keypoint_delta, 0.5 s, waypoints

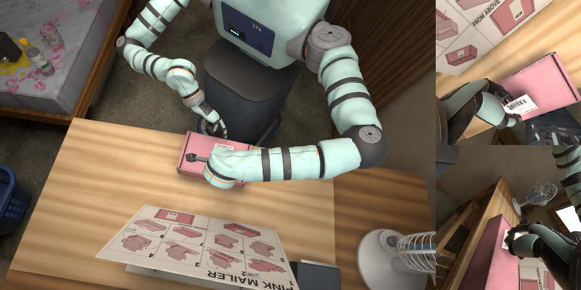R 9 745 360, -4 95 -32, 85 -14 -51, 0, tips 27 66 80, 24 92 102, 4 34 54. L 49 705 261, 3 56 83, -20 -81 56, 25, tips 13 -20 105, 18 -58 105, 3 -59 105. Base. Camera 1600, 4 92 39, 100 -5 0

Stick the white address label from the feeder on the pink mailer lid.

R500500500t500500499i500499500m500499500 L500507499501503497499496502t500500500i500500500m501500500 B500500500
